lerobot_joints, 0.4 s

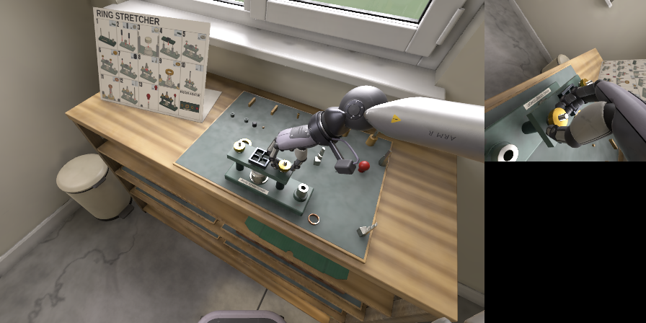R joints 144 53 37 116 138 42 141, 437 -99 926, 0 0 -100, 34 94 0, 23, tips 12 21 105, 20 57 105, 5 57 105, -9 36 47. Torso joints 666. Base. Head 0 52. Camera 126 -2 1333, 62 0 -78, 0 -100 0
{"j1.pos": 144.0, "j2.pos": 53.5, "j3.pos": 37.1, "j4.pos": 115.7, "j5.pos": 137.8, "j6.pos": 42.0, "j7.pos": 141.1, "grip.pos": 28, "thumb_x.pos": 12.3, "thumb_y.pos": 21.3, "thumb_z.pos": 104.6, "index_x.pos": 20.1, "index_y.pos": 56.6, "index_z.pos": 105.3, "middle_x.pos": 4.9, "middle_y.pos": 56.8, "middle_z.pos": 105.0, "ring_x.pos": -8.7, "ring_y.pos": 36.1, "ring_z.pos": 47.3, "t1.pos": 666.3, "forward.pos": 0.0, "left.pos": 0.0, "turn_left.pos": 0.0, "pan.pos": -0.1, "tilt.pos": 51.7}

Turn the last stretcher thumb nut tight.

{"j1.pos": 127.7, "j2.pos": 48.9, "j3.pos": 51.9, "j4.pos": 100.1, "j5.pos": 148.8, "j6.pos": 66.5, "j7.pos": 103.7, "grip.pos": 38, "thumb_x.pos": 12.3, "thumb_y.pos": 18.3, "thumb_z.pos": 104.6, "index_x.pos": 20.2, "index_y.pos": 61.3, "index_z.pos": 105.4, "middle_x.pos": 4.5, "middle_y.pos": 60.3, "middle_z.pos": 105.1, "ring_x.pos": -8.6, "ring_y.pos": 35.6, "ring_z.pos": 47.6, "t1.pos": 666.3, "forward.pos": -0.1, "left.pos": 0.0, "turn_left.pos": 0.0, "pan.pos": -0.1, "tilt.pos": 51.7}
